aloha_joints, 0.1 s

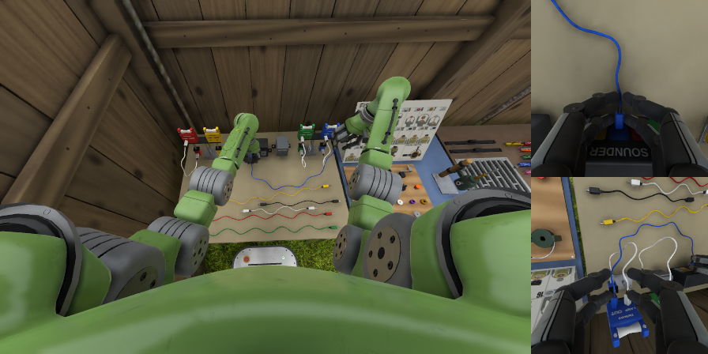R joints 24 10 65 30 72 -144 -52, 546 -333 205, 0 27 -96, -1 96 27, 21, tips 18 -19 147, 18 18 147, -18 19 147, -18 -19 146. L joints -16 22 38 24 31 -100 -43, 587 53 40, 0 0 -100, -1 100 0, 3, tips 18 11 145, 18 -8 145, -18 -13 146, -18 14 146. Torso joints 790. Base. Camera 97 -4 816, 44 -2 -90, -4 -100 0
[-0.279, 0.379, 0.655, 0.417, 0.533, -1.739, -0.747, 0.02, 0.018, 0.011, 0.145, 0.018, -0.008, 0.145, -0.018, -0.013, 0.146, -0.018, 0.014, 0.146, 0.412, 0.172, 1.140, 0.527, 1.260, -2.508, -0.913, 0.17, 0.018, -0.019, 0.147, 0.018, 0.018, 0.147, -0.018, 0.019, 0.147, -0.018, -0.019, 0.146, 0.790, 0.000, 0.000, 0.000]

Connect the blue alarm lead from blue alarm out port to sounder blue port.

[-0.279, 0.377, 0.657, 0.419, 0.534, -1.741, -0.748, 0.17, 0.018, 0.019, 0.147, 0.018, -0.018, 0.147, -0.018, -0.019, 0.147, -0.018, 0.019, 0.147, 0.412, 0.168, 1.145, 0.528, 1.262, -2.510, -0.912, 0.17, 0.018, -0.019, 0.147, 0.018, 0.019, 0.147, -0.018, 0.019, 0.147, -0.018, -0.019, 0.147, 0.790, 0.000, 0.000, 0.000]
